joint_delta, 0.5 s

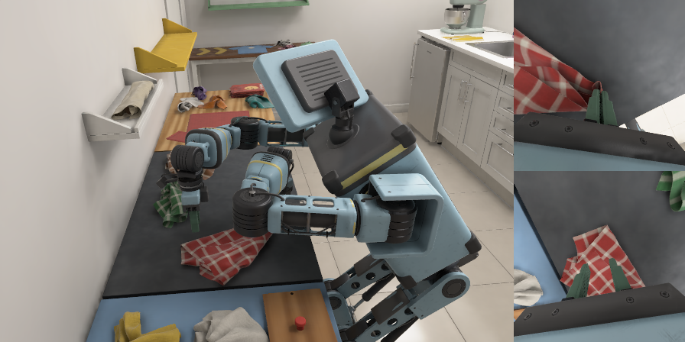R joints 131 2 -85 65 96 -95 64, 576 40 905, 0 6 -100, 0 -100 -6, 36. L joints 127 -2 -90 112 -92 86 -110, 329 -99 830, 6 -7 -100, -70 -71 1, 2. Torso joints 293. Base. Camera 436 1058 1600, -4 -88 -46, -100 7 -4

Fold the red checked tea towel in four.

R473473472497468517655518 L500500500500500500500502 B500500500
